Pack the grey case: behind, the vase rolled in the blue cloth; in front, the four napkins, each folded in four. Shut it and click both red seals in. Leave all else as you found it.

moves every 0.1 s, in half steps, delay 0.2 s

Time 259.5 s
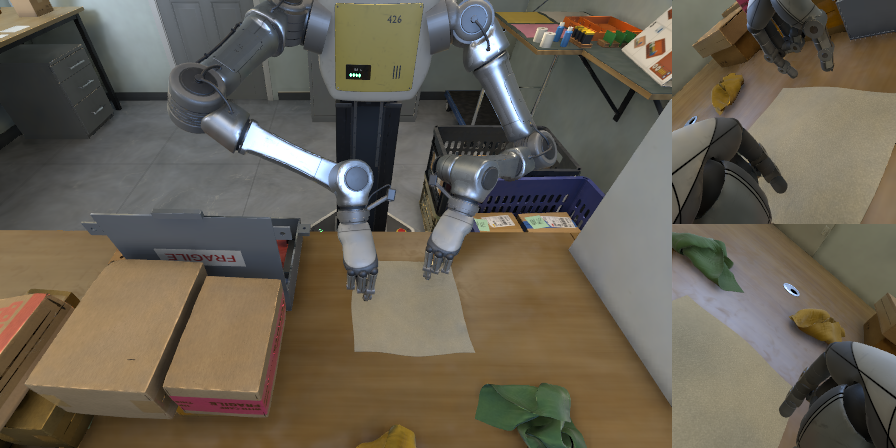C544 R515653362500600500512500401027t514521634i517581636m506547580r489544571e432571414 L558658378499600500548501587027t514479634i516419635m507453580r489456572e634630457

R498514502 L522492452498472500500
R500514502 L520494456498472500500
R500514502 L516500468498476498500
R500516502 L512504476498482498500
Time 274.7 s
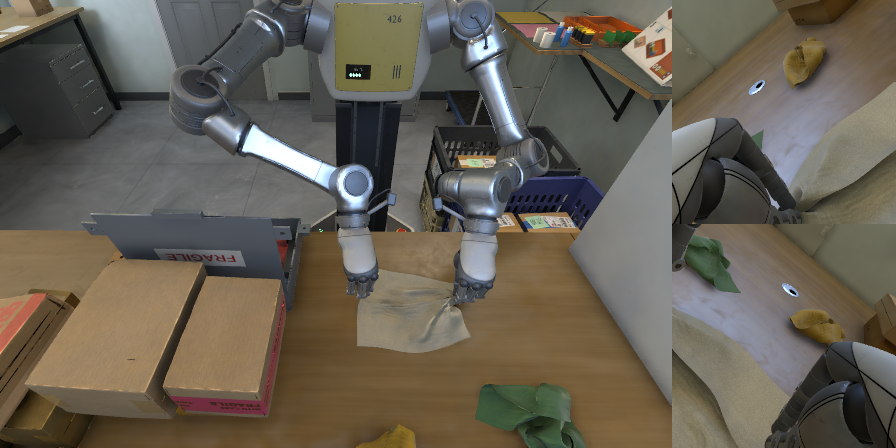C544 R515650360500600499512499401000t517544634i517558636m506547580r489544571e432568413 L564650355500600499515501599000t517457633i518442634m507451568r489453560e624627445

R502482506t501508497i502491497m501500496r500500497 Lt500491497
Rt501505499i501495499r500500497 Lt500492497
Rt500504499m500500497r500500497 Lt500492497
R500498502m500500497r500500497 L500498502t500491497
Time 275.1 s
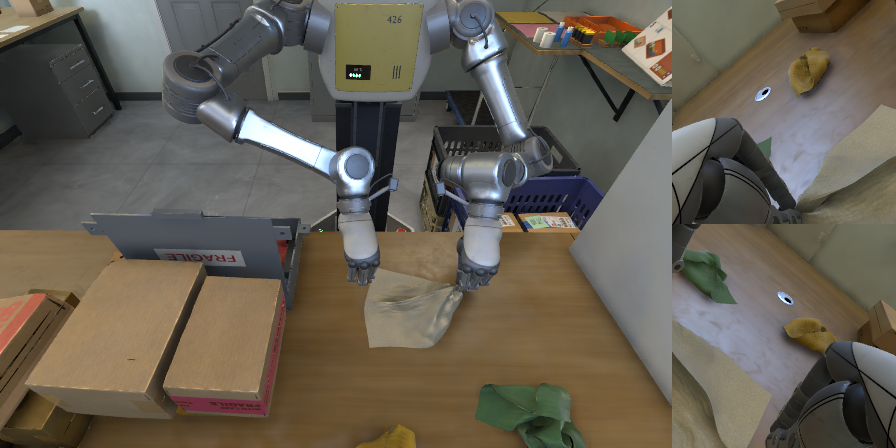C544 R515645361500600499512499401000t518545634i518557636m507547576r489544568e431564413 L565645357500600499515501599000t517457633i518442634m507451568r489453560e625626444

Rm500501498r500501498 Lt500491497
Ri501496498 Lt500491497
Rt501504498m500500501 Lt500491497
Ri500497499r500500501 Lt500491497
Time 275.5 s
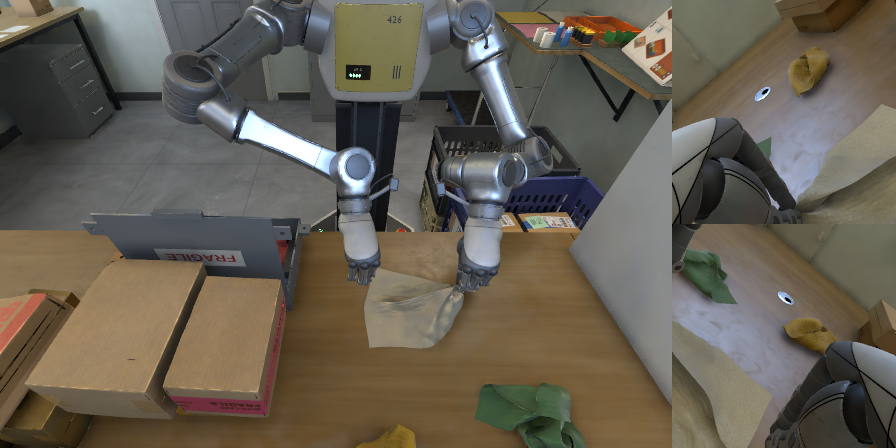C544 R515645361500600500512499401000t517543635i519555636m507548574r489544566e431564413 L565645357500600499515501599000t517457633i518442634m507451568r489453560e625626444

Rt500502499i499501500m500500503r500499502 Lt500491497
Rt501504499i500501500m500500503r500499503 Lt500492497
Rm500500503r500500503 Lt500492497
Rr500500502 Lt500491497
